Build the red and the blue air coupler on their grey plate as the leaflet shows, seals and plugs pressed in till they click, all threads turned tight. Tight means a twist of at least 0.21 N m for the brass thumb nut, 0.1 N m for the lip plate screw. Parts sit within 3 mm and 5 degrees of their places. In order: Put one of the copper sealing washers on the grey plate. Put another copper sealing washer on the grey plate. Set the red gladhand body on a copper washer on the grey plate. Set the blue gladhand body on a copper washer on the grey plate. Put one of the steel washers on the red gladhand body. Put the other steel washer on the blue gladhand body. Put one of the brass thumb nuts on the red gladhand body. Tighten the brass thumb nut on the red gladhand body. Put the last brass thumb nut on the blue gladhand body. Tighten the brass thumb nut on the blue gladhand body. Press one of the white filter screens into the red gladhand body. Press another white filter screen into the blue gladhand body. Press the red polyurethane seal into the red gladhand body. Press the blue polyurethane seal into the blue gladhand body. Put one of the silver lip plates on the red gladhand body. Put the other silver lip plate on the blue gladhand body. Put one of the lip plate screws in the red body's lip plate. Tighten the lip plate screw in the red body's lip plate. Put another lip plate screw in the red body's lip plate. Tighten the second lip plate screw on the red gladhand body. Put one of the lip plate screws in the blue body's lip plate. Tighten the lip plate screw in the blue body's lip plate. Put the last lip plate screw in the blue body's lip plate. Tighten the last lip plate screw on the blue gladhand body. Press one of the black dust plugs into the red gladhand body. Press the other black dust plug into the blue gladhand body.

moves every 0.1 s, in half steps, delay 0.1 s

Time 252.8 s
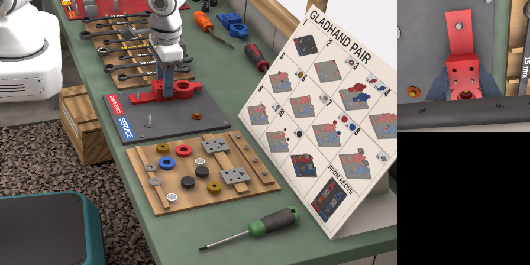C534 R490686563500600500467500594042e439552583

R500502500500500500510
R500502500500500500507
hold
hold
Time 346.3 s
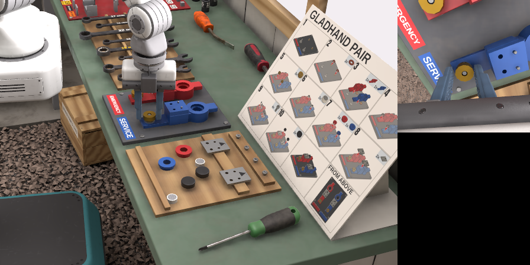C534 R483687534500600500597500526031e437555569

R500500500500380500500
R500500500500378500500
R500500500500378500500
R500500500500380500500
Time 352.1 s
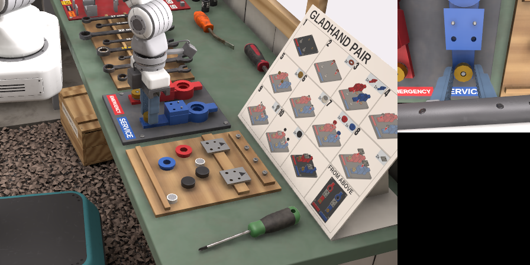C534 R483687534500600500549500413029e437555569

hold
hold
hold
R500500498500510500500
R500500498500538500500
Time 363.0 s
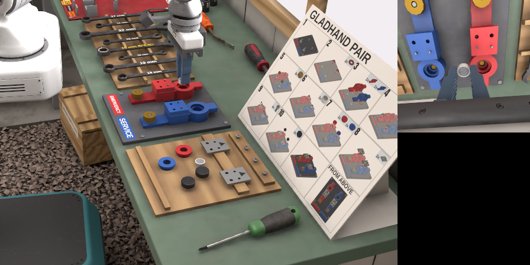C534 R501676563500600499467501595019e439552585

R501536535
R500530510
R500514502
R500504500
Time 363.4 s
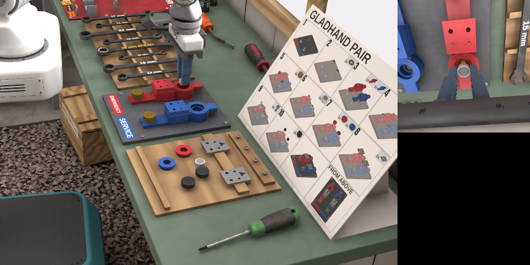C534 R501682567500600500467500595019e442553586

hold
hold
hold
hold
hold
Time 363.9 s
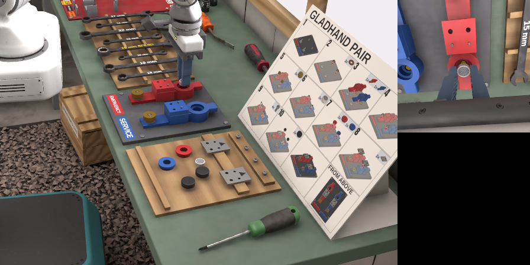C534 R501682567500600500467500595019e443554586

R500502500502500500500
R500504498
R500508498
R500510500
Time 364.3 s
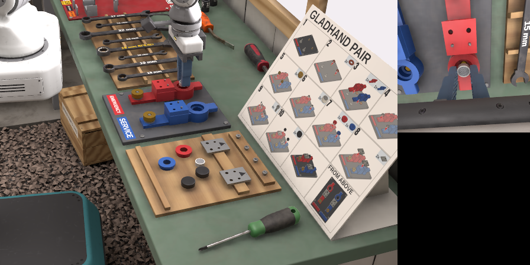C534 R501683567500600501467499595019e443554585

R500512502
R500510500
hold
hold
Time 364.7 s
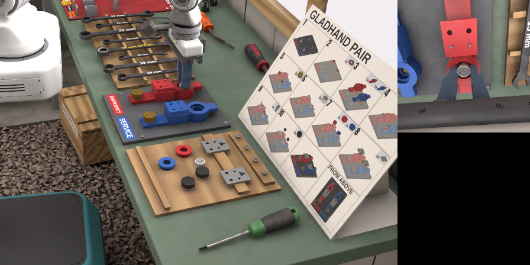C534 R501685567500600501467500595019e444555585

R500500500
hold
hold
hold
R500500500500500500510
R500500500500500500507
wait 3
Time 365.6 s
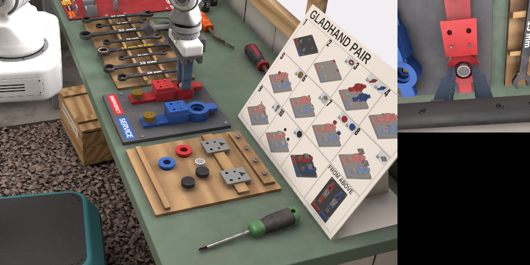C534 R501685567500600501467500595026e444555585

R498496498
R498492498
R496492499
hold
R500498500
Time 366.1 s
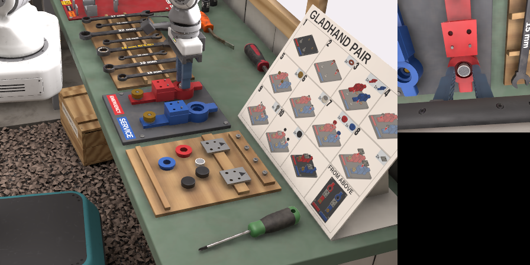C534 R501684567500600501467500595026e443554585

R500498500500500500474
hold
hold
hold
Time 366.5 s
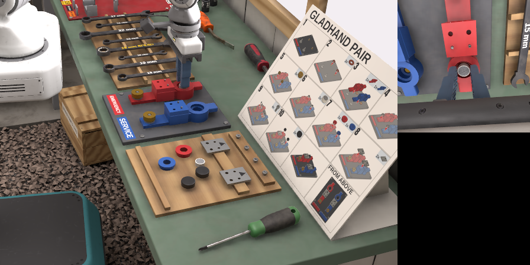C534 R501683567500600501467500595011e443554585

hold
hold
hold
R500504500
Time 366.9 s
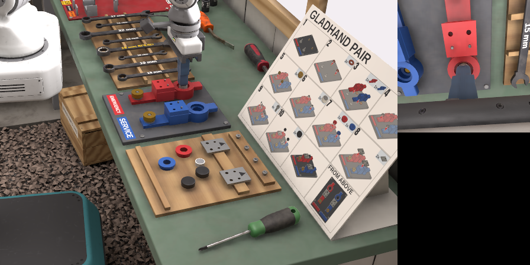C534 R501683567500600501467500595000e443554585

R500508500
R500510500
R500510500
R500512500
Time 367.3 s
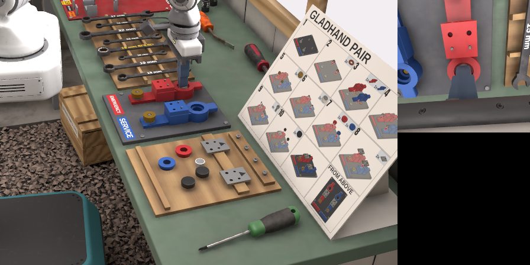C534 R501685567501600501467500595000e444554585

R500514500
R500514500
R500514500
R500514500
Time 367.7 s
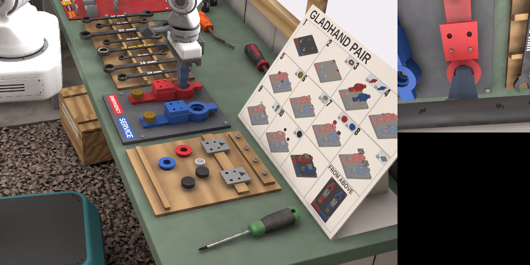C534 R501686567501600500467500595000e445555585

hold
hold
R500498500
R501480496500498500500
R504454472500492500500
